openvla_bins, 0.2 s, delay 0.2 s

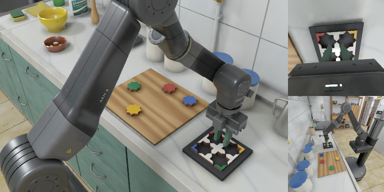R 242 134 973, 2 77 64, 68 46 -57, 24. Base. Camera 773, -2 -77 -63

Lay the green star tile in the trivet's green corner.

103 107 146 128 127 128 144 128 128 128
